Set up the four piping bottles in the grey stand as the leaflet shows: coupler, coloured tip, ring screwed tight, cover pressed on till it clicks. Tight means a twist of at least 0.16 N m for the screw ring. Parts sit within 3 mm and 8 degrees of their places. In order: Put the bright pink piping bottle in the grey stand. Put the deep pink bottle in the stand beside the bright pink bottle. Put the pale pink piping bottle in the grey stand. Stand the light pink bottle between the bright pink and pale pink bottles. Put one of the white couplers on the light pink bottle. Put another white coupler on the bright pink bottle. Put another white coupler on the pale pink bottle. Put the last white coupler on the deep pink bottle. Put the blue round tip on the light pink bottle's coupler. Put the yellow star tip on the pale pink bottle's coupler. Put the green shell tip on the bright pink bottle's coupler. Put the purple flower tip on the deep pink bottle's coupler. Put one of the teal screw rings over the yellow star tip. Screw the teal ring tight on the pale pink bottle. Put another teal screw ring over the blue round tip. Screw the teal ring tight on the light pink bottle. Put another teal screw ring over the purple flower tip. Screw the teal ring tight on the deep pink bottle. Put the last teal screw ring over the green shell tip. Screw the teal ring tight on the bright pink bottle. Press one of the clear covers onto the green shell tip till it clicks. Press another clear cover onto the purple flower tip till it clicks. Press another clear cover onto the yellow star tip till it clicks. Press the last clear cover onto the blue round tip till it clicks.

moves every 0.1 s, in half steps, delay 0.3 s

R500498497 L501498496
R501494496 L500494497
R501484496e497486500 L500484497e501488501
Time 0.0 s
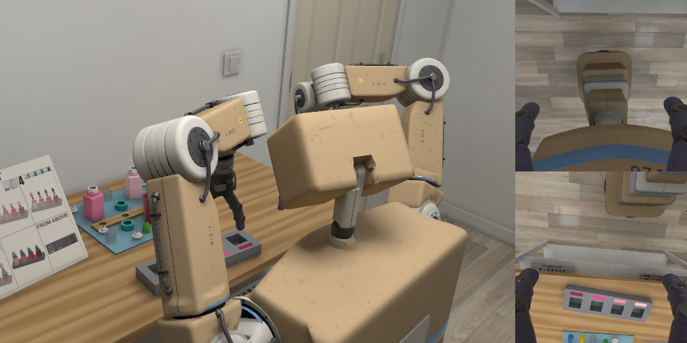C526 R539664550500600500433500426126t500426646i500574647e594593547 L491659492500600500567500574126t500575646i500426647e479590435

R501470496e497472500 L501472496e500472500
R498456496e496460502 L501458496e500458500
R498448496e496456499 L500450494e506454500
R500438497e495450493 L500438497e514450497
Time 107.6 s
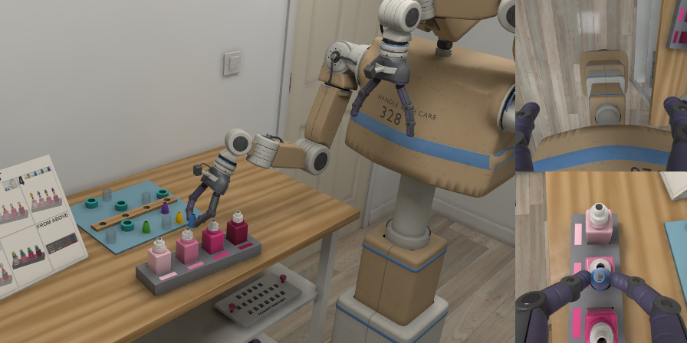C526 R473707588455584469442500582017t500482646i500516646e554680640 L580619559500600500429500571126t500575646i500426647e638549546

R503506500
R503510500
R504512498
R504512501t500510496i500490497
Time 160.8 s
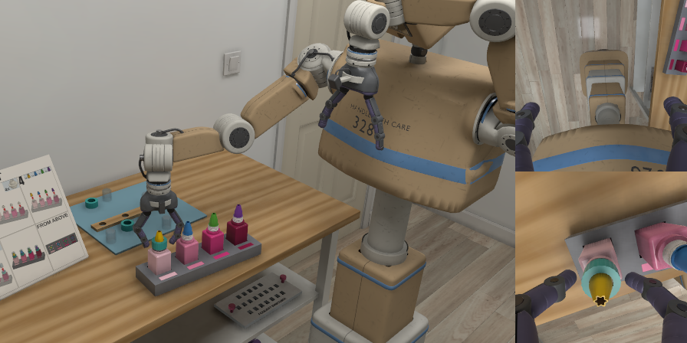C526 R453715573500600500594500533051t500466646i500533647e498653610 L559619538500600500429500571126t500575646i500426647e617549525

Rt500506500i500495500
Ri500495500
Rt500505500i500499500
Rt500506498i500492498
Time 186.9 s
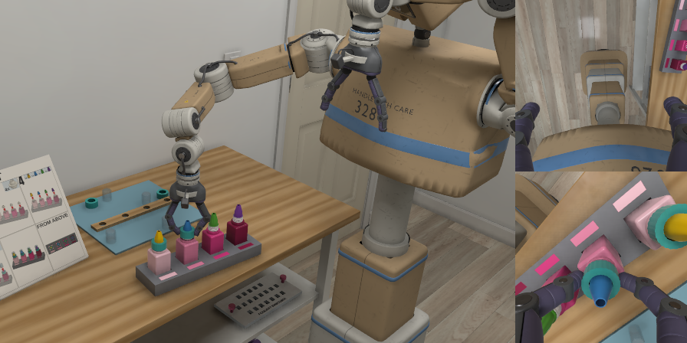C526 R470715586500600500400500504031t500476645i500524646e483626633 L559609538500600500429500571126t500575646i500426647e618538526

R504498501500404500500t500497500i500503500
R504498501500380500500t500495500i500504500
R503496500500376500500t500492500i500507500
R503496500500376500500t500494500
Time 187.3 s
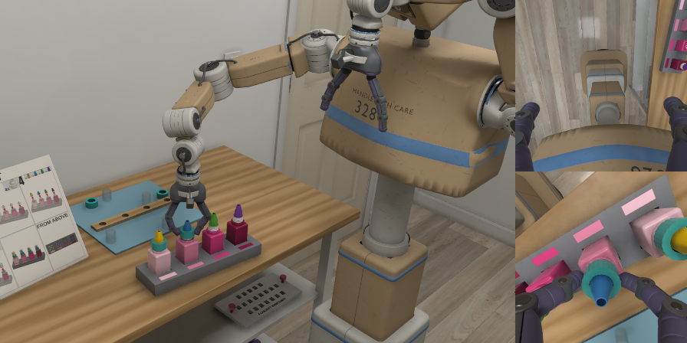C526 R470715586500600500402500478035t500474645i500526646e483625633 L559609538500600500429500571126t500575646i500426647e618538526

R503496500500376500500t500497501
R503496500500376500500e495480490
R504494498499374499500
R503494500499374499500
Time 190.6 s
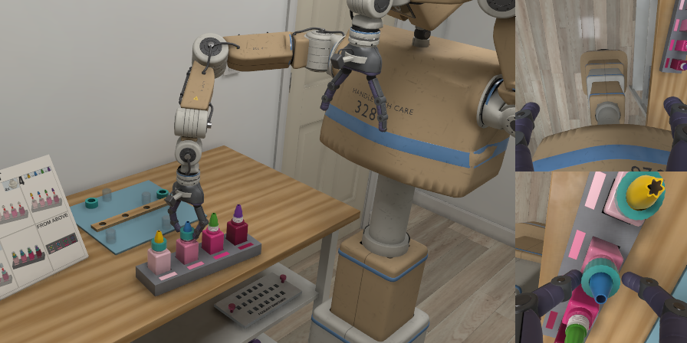C526 R470715586500600500415500553039t500473646i500529647e480606624 L559609538500600500429500571126t500575646i500426647e618538526

Rt500522492i500473489
R504498501500508500500t500528488i500463482
R506496500500546500500
R503496500500588500500i500463482
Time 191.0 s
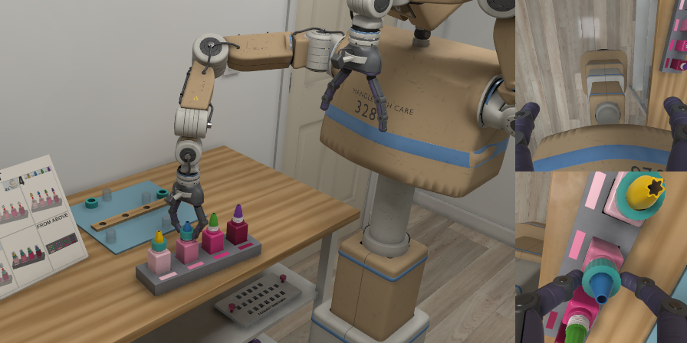C526 R470715586500600500415500553034t500475646i500526647e480606624 L559609538500600500429500571126t500575646i500426647e618538526

R503496500500610500500
R503496500501616501500
R504496501501616501500
R506496500500616503500
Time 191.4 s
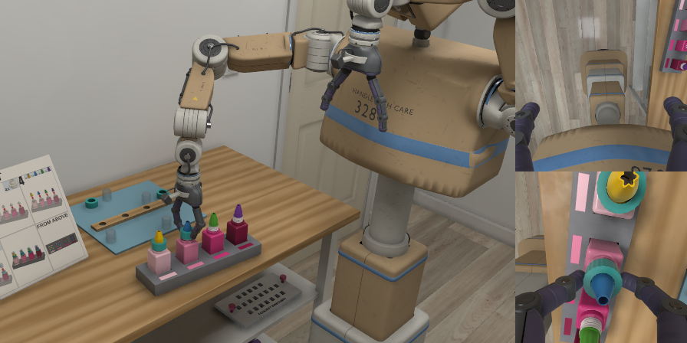C526 R470715586500600500435500576031t500477646i500525646e480608626 L559609538500600500429500571126t500575646i500426647e618538526

R504498501499616501500
R504498501500616500500
R504498501500614500500
R504496498500618500500
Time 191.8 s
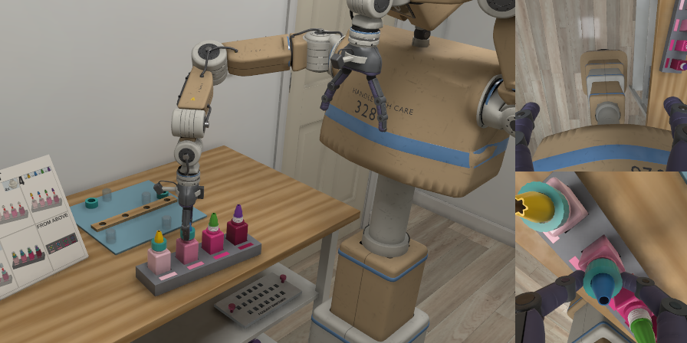C526 R470715586500600500511500599031t500477646i500525646e480612628 L559609538500600500429500571126t500575646i500426647e618538526

R503496500500616500500
R504498501501616499500
R504498501503616500500
R506498500501616501500
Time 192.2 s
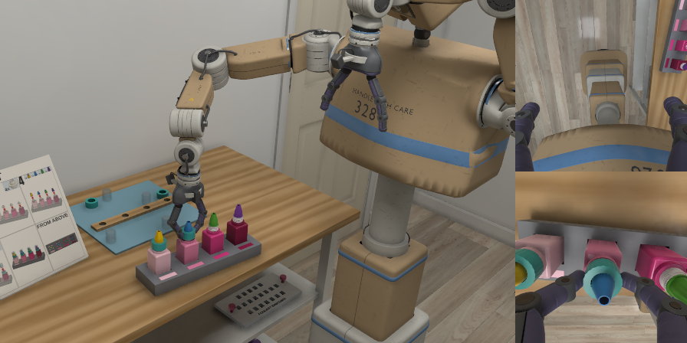C526 R470715586500600499581501559031t500477646i500525646e481616630 L559609538500600500429500571126t500575646i500426647e618538526

R504498498500618500500
R504498501500614500500e503510500
R504498501500618500500
R504496498500616500500
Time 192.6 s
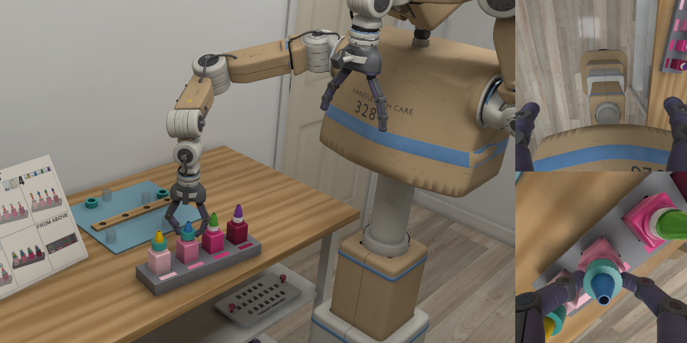C526 R470715586500600500598500481031t500477646i500525646e482620631 L559609538500600500429500571126t500575646i500426647e618538526

R504496498500616500500
R503498500500614500500e503506497
R503498500500616500500
R503496500500614500500e500496497
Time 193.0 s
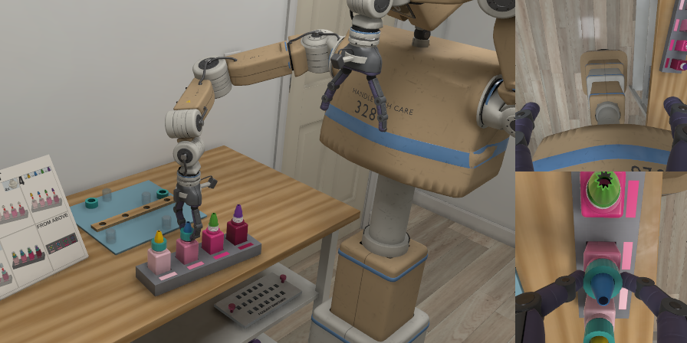C526 R470715586500600500552500415031t500477646i500525646e482623632 L559609538500600500429500571126t500575646i500426647e618538526

R506496500500616500500
R503496500501616501500e501500499
R504498501501618501500e501502499
R503496500500616500500
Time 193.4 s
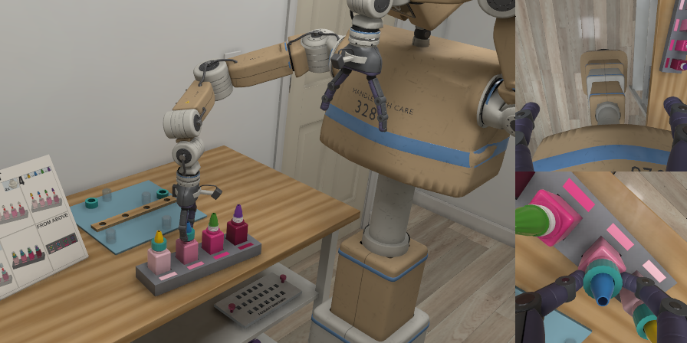C526 R470715586501600500473500404031t500477646i500525646e483624632 L559609538500600500429500571126t500575646i500426647e618538525

R504496501499616501500
R504498501501610501500
R504496501500570500500
R503496500500528500500
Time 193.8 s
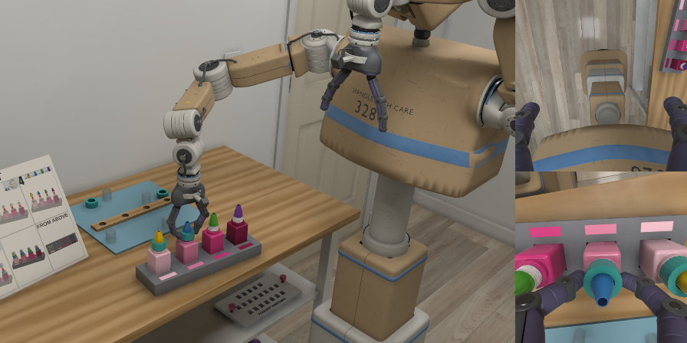C526 R470716586501600500412501453031t500477646i500525646e483625632 L559609538500600500429500571126t500575646i500426647e618538526

hold
hold
R503496500500496500500t500520492i500471488
R503496500500484500500t500507498i500489497
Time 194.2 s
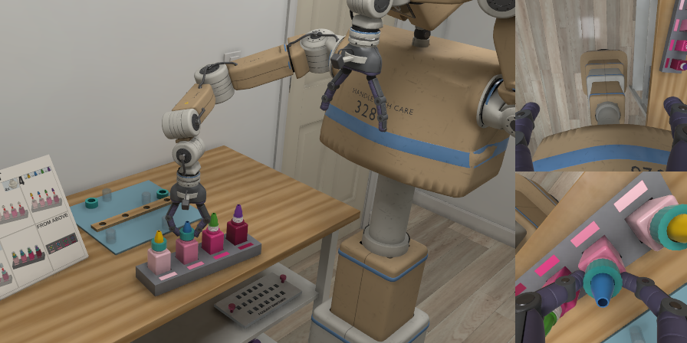C526 R470716586500600500400500504031t500477646i500525646e484627633 L559609538500600500429500571126t500575646i500426647e618538526

R504496501500448500500t500499500i500501500e495488493
R504496501500408500500t500497500i500503500
R504496501500384500500t500495500i500505500
R503496500500382500500t500491500i500508500
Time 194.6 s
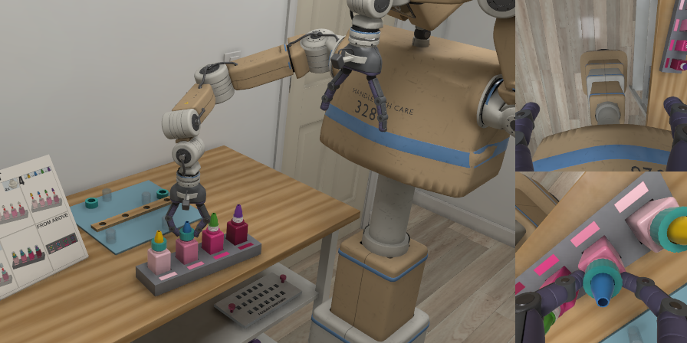C526 R470716586500600500400500499032t500477646i500525646e484627633 L559609538500600500429500571126t500575646i500426647e618538526

R503496500500382500500t500491500i500506500
R503496500499382499500t500495500i500503500e495480490
R504496501500380500500
R504496501500382500500
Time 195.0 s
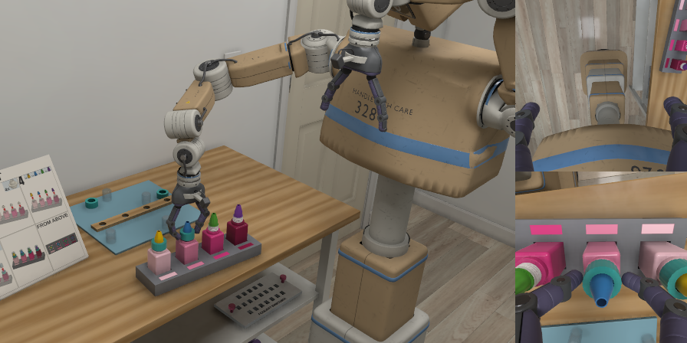C526 R470716586500600500426500433043t500471646i500531646e483624632 L559609538500600500429500571126t500575646i500426647e618538526

R504498501500380500500
R503496500500382500500
R503496500500382500500
R503496500500382500500e497480486
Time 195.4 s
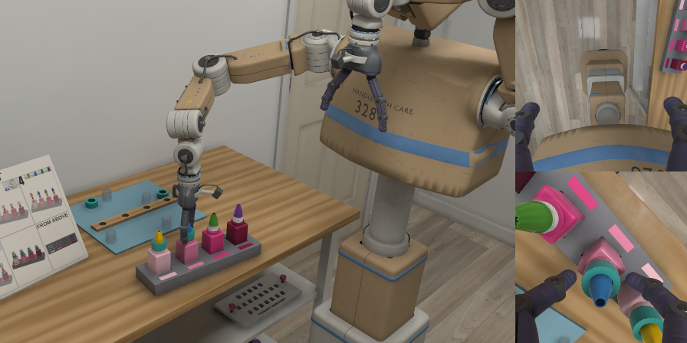C526 R470716586500600500501500400051t500466646i500534646e482620631 L559609538500600500429500571126t500575646i500426647e618538525

R503496500500382500500
R504496501500382500500
R504496501500382500500
R504496501500380500500
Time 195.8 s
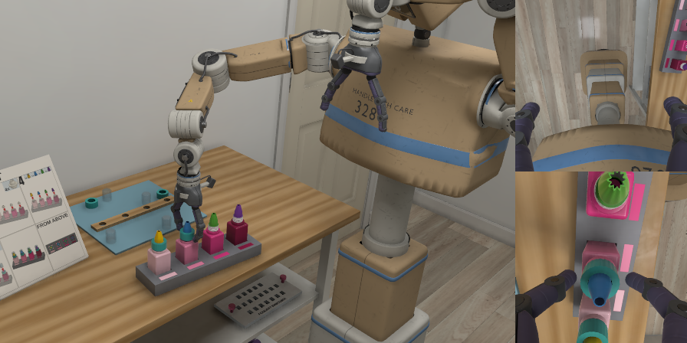C526 R470716586500600500575500434051t500466646i500534646e481617630 L559609538500600500429500571126t500575646i500426647e618538526

R503496500500382500500e499480483
R503496500500390500500
R503496500500426500500
hold
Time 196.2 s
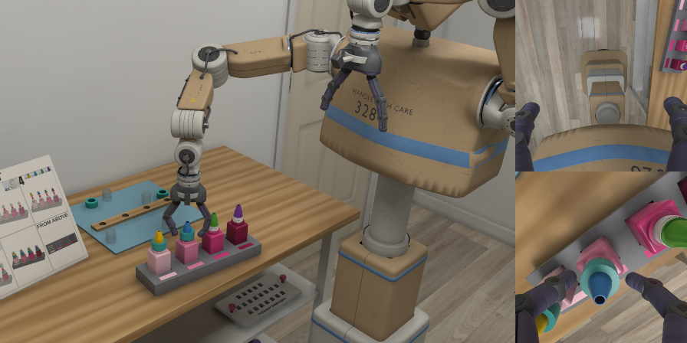C526 R470716586500600500599500512051t500466646i500534646e481614628 L559609538500600500429500571126t500575646i500426647e618538526

hold
R501496501
Rt500505500i500495500
R501496501
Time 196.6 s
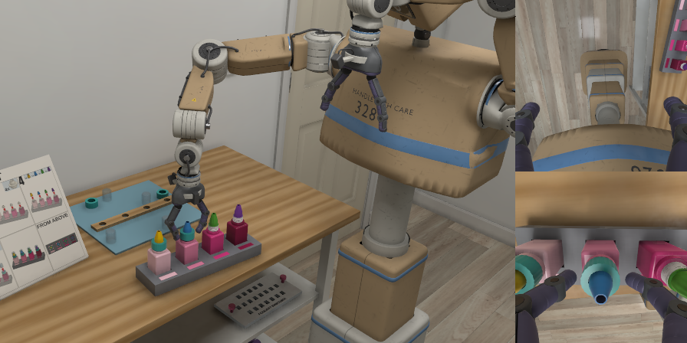C526 R471716586500600500579500561051t500466646i500534646e480611627 L559609538500600500429500571126t500575646i500426647e618538526

R500496500t500505500i500495500
Rt500505500i500495500
R501496501t500505500i500495500
Rt500505500i500495500
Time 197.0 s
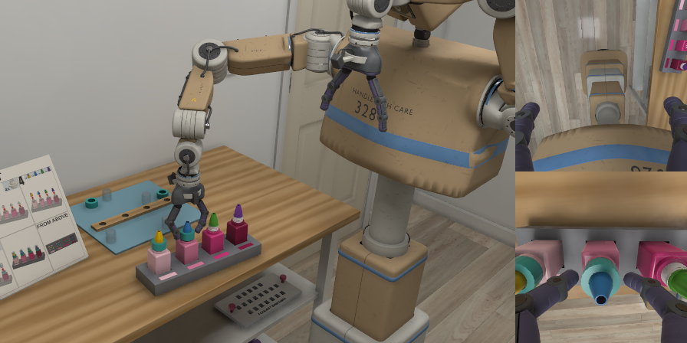C526 R470716586500600500580500560045t500469646i500531647e480611627 L559609538500600500429500571126t500575646i500426647e618538526

Rt500505500i500499500
Rt500509497i500487496
Rt500518493i500473489
Rt500525489i500461482
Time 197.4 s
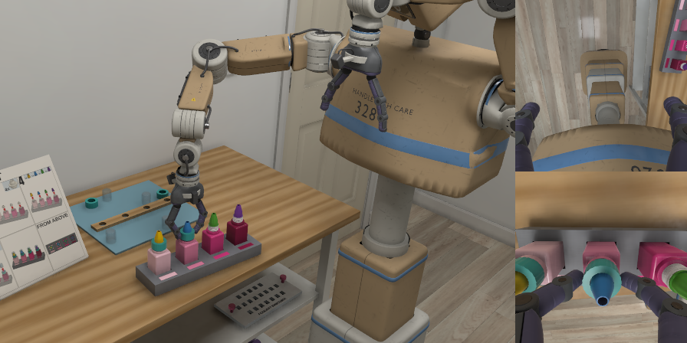C526 R470715586500600500580500560035t500475646i500526647e480611627 L559609538500600500429500571126t500575646i500426647e618538526

R503496500500506500500t500524490
R504496498500544500500t500524490
R506496500499584501500
R504496501500608503500
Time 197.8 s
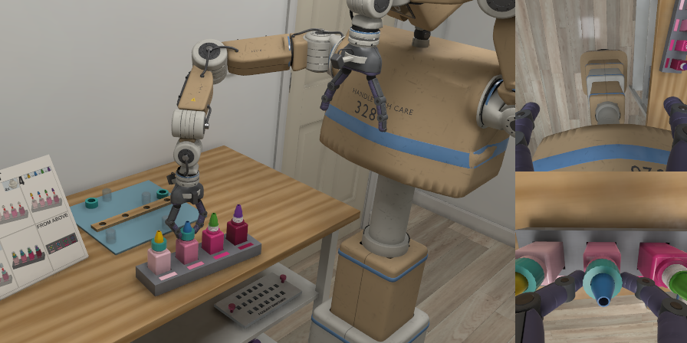C526 R470716586500600500580500560031t500477645i500525646e480611627 L559609538500600500429500571126t500575646i500426647e618538526

R503496500500610500500
R503496500500612500500
R503496500500614500500e503514503
R503498500500612500500
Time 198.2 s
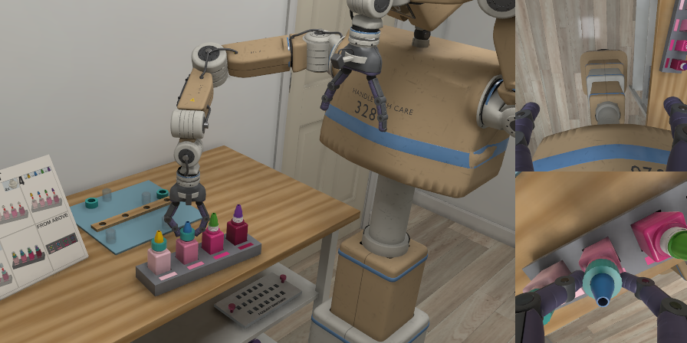C526 R470716586500600500600500506031t500477645i500525646e480613628 L559609538500600500429500571126t500575646i500426647e618538526

R503496500500612500500
R504498501501612501500
R504498501501612501500
R503496500500612500500e503512500
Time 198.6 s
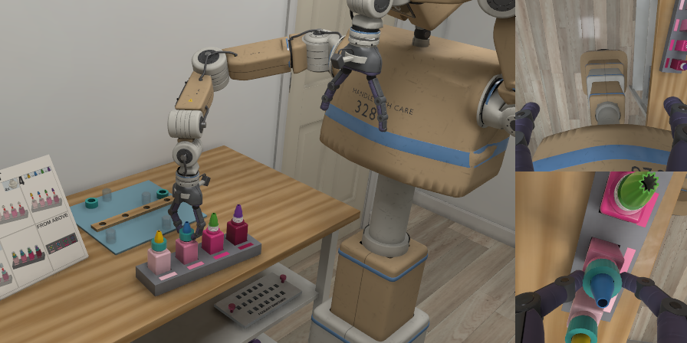C526 R470716586500600500574500433031t500477645i500525646e481617630 L559609538500600500429500571126t500575646i500426647e618538525

R503498500500612500500
R503498500500610500500
R504498501500608500500
R503498500500590500500
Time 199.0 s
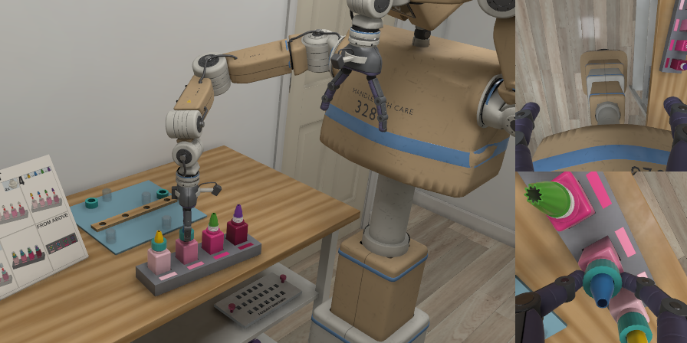C526 R470716586500600500504500400031t500477645i500525646e482620631 L559609538500600500429500571126t500575646i500426647e618538525

R501496501501566501500
R503496500501552501500
R503498500499550501500
R504498501499548501500
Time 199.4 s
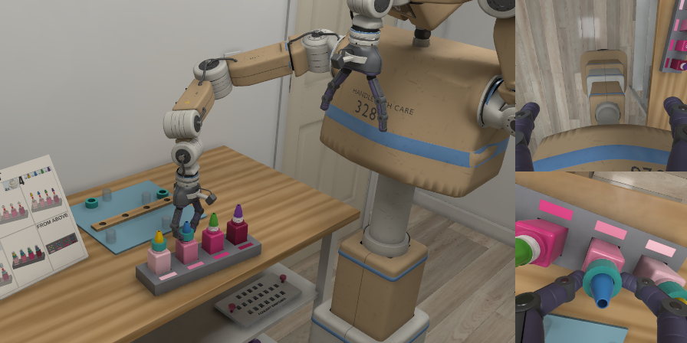C526 R470716586501600500440500420031t500477645i500525646e482623632 L559609538500600500429500571126t500575646i500426647e618538526

R504498501500548500500
R503498500500548500500e500500494
R503498500500548500500
R501496501501548501500
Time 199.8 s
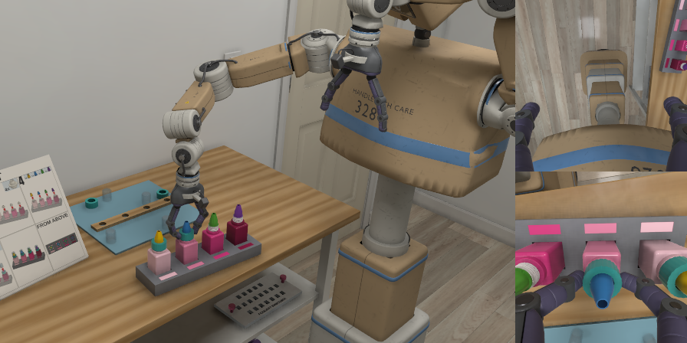C526 R470716586500600500416500446031t500477645i500525646e483625633 L559609538500600500429500571126t500575646i500426647e618538526

R501498501501546501500
R503498500500530500500
hold
R503496500500500500500
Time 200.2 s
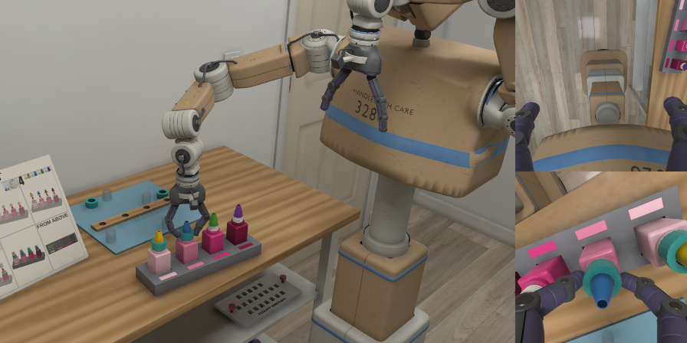C526 R470716586501600500403501477031t500477645i500525646e483625632 L559609538500600500429500571126t500575646i500426647e618538526

hold
hold
hold
hold
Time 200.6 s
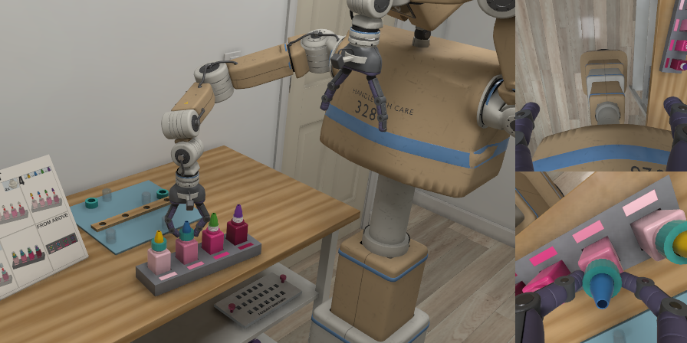C526 R470716586501600500401501485031t500477645i500525646e483626632 L559609538500600500429500571126t500575646i500426647e618538526

R504496501500502500500
R504496501500514500500
R503496500500526500500
R503496500500532500500
R504496501501532501500
R504496501501520501500
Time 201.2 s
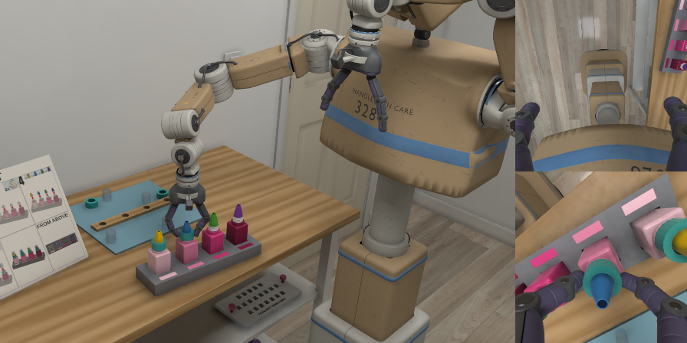C526 R470716586501600500400501490031t500477645i500525646e483626632 L559609538500600500429500571126t500575646i500426647e618538526

R503496500500492500500
hold
hold
hold
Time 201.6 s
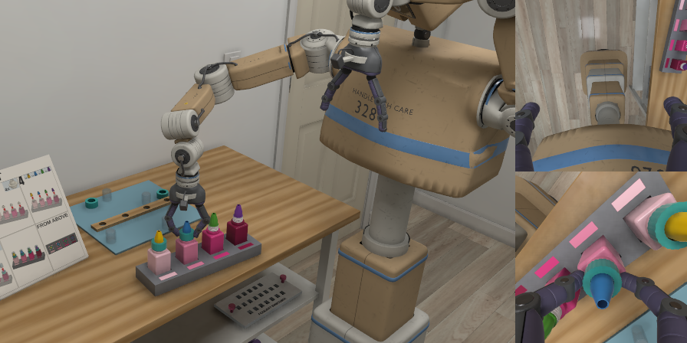C526 R470716586501600500400501506031t500477645i500525646e484627632 L559609538500600500429500571126t500575646i500426647e618538526

hold
R504496501500498500500t500517494i500475491
R504496501500496500500t500504499i500494499
R504496501500494500500t500498500i500501500
R503492500500492500500t500497500i500503500
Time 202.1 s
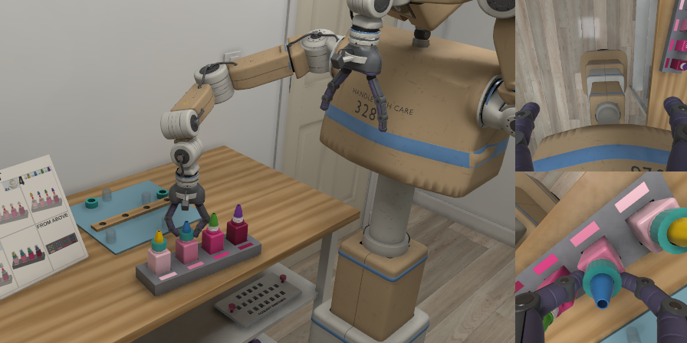C526 R470716586501600500400501500031t500477645i500525646e483627632 L559609538500600500429500571126t500575646i500426647e618538526

R503472500499490501500t500493500i500506500
R503448500497488506500t500492500i500508500e489470515
R504436501494486513500t500493500i500505500
R504434504488486519500t500497500
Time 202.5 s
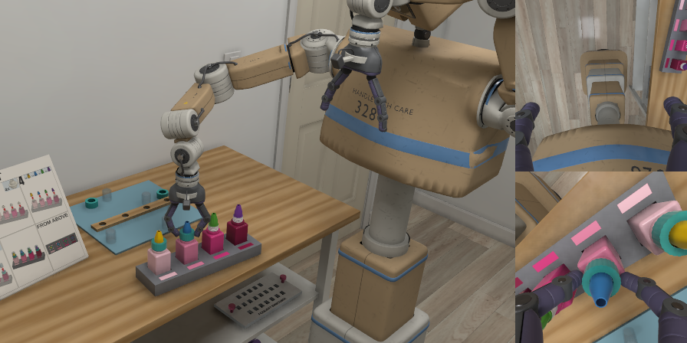C526 R470715586501600500400501495037t500473646i500527646e483626632 L559609538500600500429500571126t500575646i500426647e618538526

R496442504487490523500
R486452506487492523500
R478472507488494522500
R472490510490498523500
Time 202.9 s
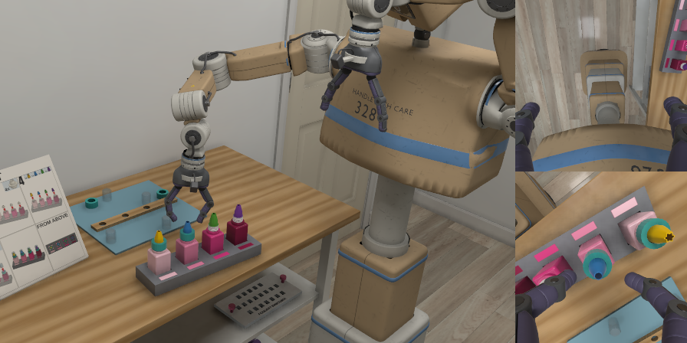C526 R470703586491599493401490486050t500466646i500533646e481621639 L559609538500600500429500571126t500575646i500426647e618538526

R468498511488502525500
R464498510486506525500
R464500510487508523500
R462500512486508525500
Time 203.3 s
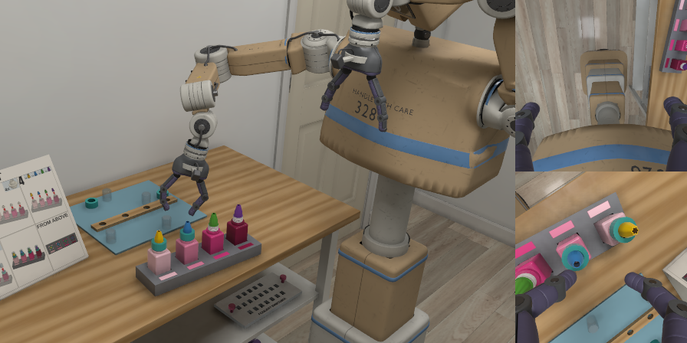C526 R464699587475596485405472485050t500466646i500533646e482618648 L559609538500600500429500571126t500575646i500426647e618538526

R464500510487508526500
R464500510487506526500
R468502509488506525500
R472502510487506526500
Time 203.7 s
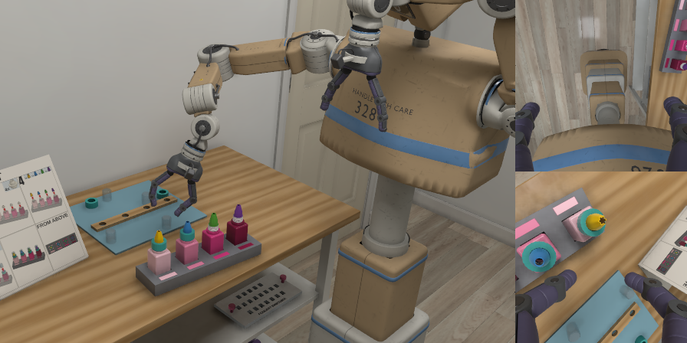C526 R455699589458588478410456494050t500466646i500533646e483619655 L559609538500600500429500571126t500575646i500426647e618538526

R478500507487504526500
R483500506488502525500
R493498505492500517500
R500496503496500507500
